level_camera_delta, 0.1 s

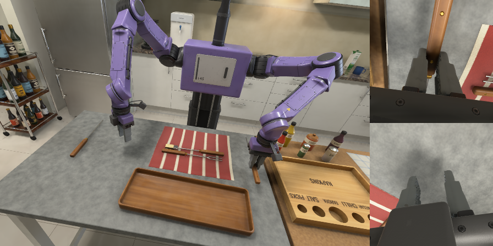R -213 504 603, 1 100 0, -69 1 73, 38. L 338 525 505, -1 100 0, -99 -1 13, 17. Base. Camera 584, 5 56 82, 100 -10 0

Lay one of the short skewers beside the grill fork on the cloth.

R426499504500470500500 L445484512501449499483 B500500500
